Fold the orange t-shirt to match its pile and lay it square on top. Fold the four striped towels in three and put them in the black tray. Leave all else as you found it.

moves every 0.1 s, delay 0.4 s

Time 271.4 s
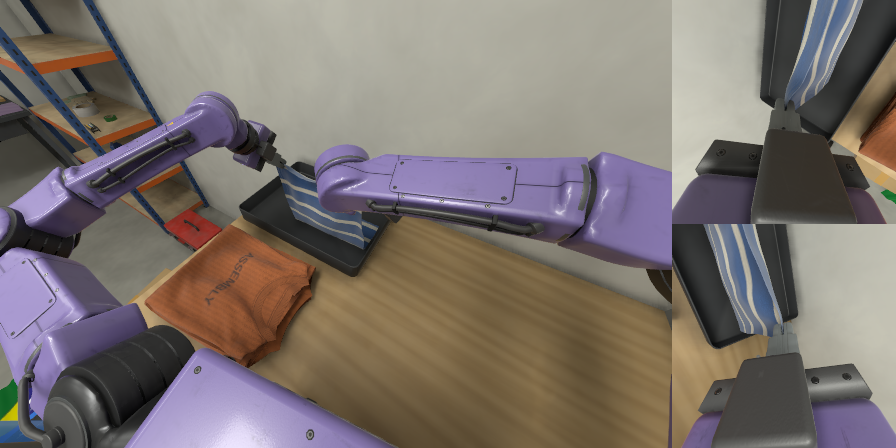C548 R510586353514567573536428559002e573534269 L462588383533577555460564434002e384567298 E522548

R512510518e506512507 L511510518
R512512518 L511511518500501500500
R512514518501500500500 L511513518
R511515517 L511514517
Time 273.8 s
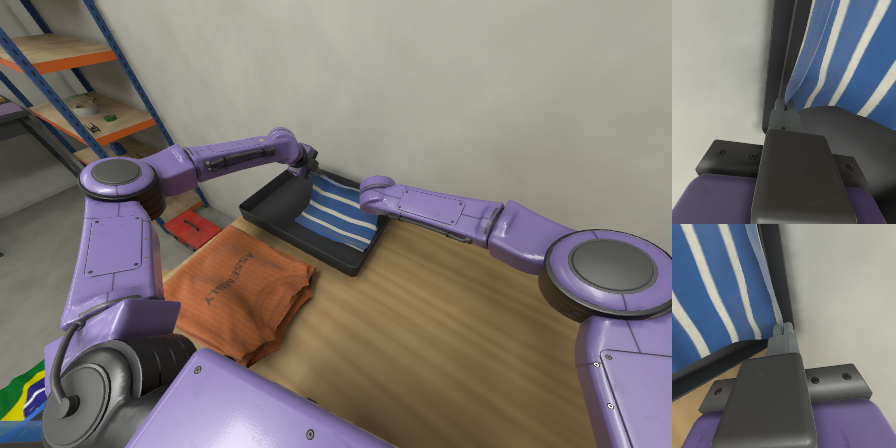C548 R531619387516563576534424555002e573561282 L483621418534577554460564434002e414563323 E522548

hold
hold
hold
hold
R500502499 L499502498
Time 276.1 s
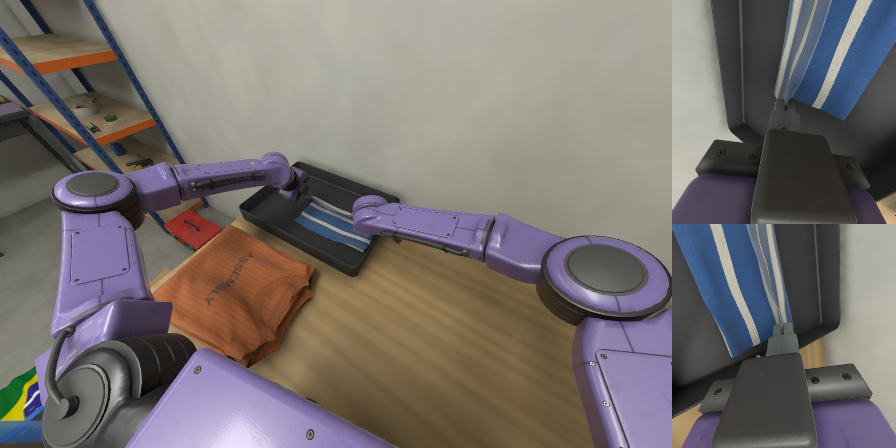C548 R522635372508577563541440568002e574564282 L473636402528583547457555429002e403566317 E522548

R493515488495500503500 L492513487497500502500
R493514488496500502500 L493512488
R494512490496500502500 L494511489497500501500
R496509492 L495509492498500501500
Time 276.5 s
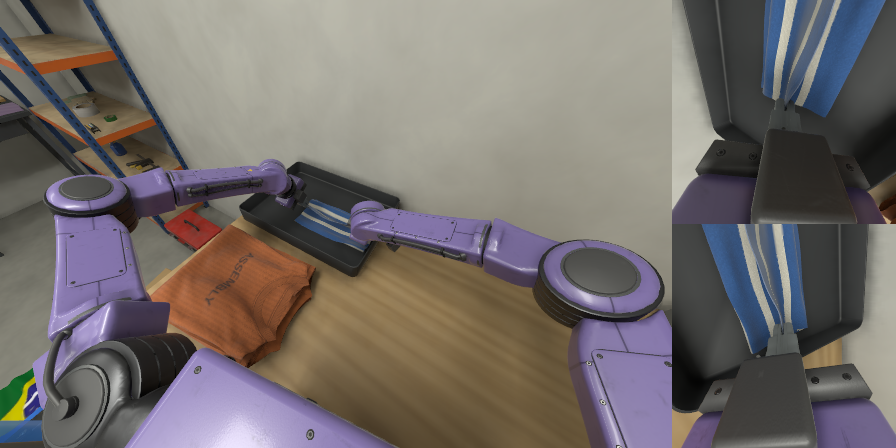C548 R519640367504582557544447572002e575566282 L470641397526586544456551426002e400567315 E522548

R497506495498500501500 L496506494
R498503497
hold
hold
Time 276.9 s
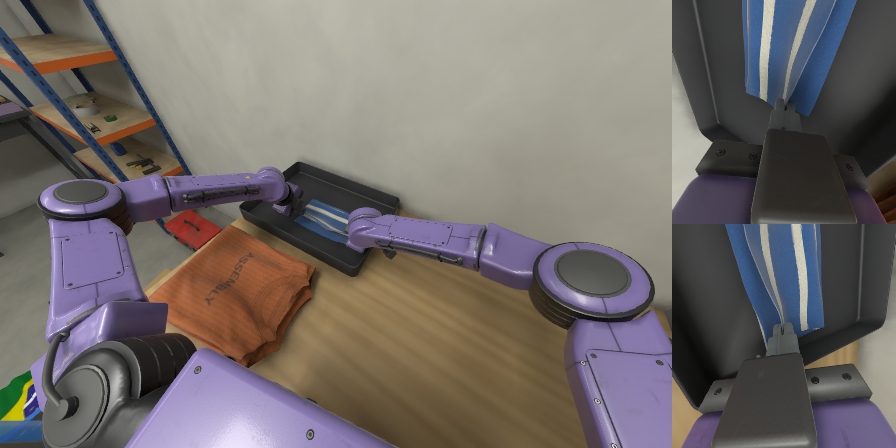C548 R517645363502585553545452575002e575567283 L468645393525588541455548425002e399568314 E522548

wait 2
R500499498500500500513 L499499498499500500513
R498499496500500500518 L498499496499500500518
R497498494 L497498494
R495497492 L495497492
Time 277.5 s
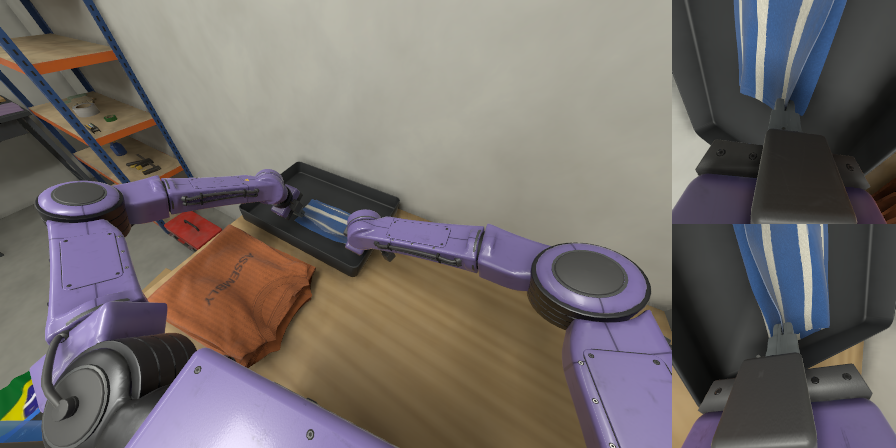C548 R516646362502585553546452575002e575568283 L467646392525588541455548425002e398568314 E522548

R494495490e503496498 L494495490
R494494489e503495498 L494494489
R494492489e503495498 L494492489
R495490490500500500504 L494491490500500500504
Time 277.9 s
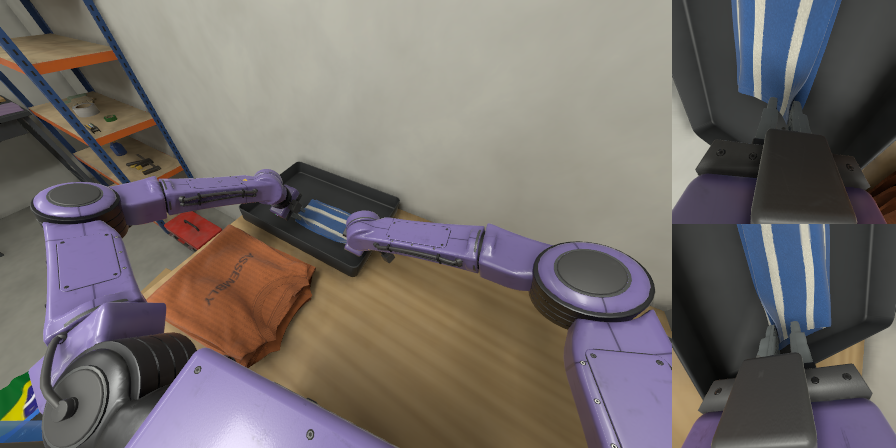C548 R515645360502585553546452575020e575566283 L466645390525588540455547424020e397568312 E522548

R495489492 L495490492
R495489493 L496488494500500500503
R496488495 L497487494
R497487495500500500504 L497487495
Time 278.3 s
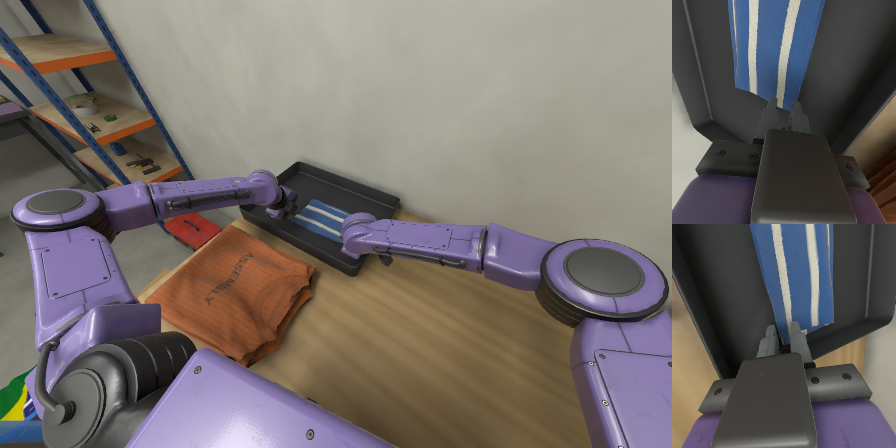C548 R513643357502585553545452575023e575565282 L464643387525588540455547424020e393568310 E522548

R498486495 L498487495
R498486496 L498485496500500500503
R499486497 L498486497
R499487498 L499487498
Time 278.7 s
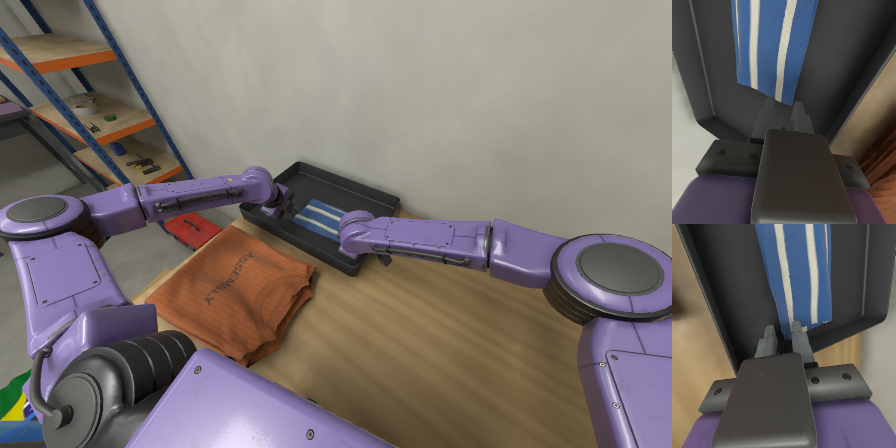C548 R511638354502585553545452575028e576562281 L462638384525588540455547424026e390569306 E522548

R499489499 L500490499
R500492500500500500503 L500492500
Re502501500
hold
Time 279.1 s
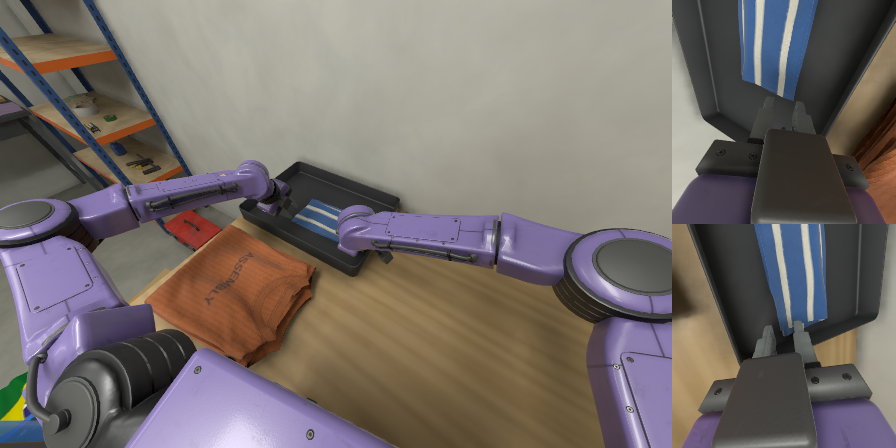C548 R511633353502585553546452575028e576558281 L461633383525588540455547424029e388569304 E522548

hold
R500500500500500500503
hold
hold
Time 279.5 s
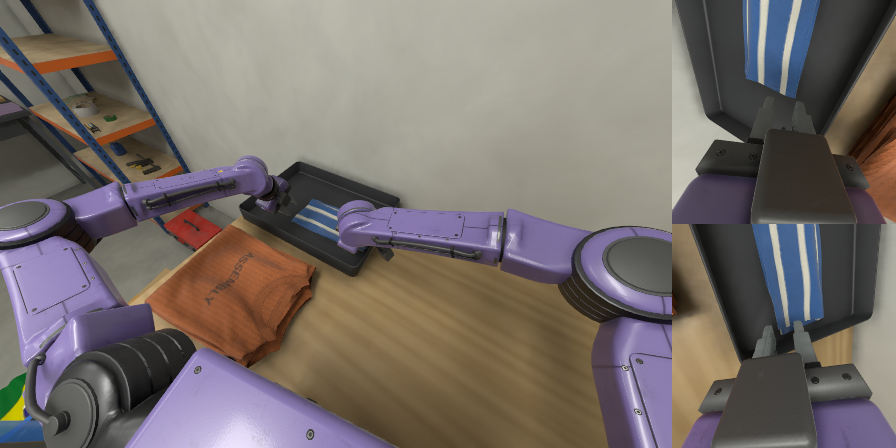C548 R511631353502585553545452575028e576557280 L461630383525588540455547424029e388569304 E522548

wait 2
R500493498 L500493498500500500503
R500485496500500500503 L501484496500500500504
R502473492 L502473493
R503465489e510483491 L504466490500500500503
R506463487 L506463487
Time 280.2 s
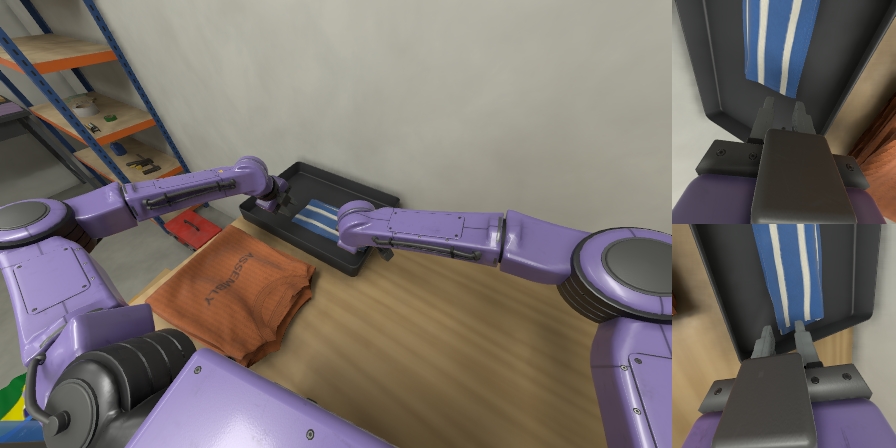C548 R511631353502585553545452575031e576557280 L461631383525588540455547424029e388569304 E522548

R509465485 L508464484
R513471485 L511470481
R515476484499500500503 L514476479
R519481483 L518481477500499501500e501496501
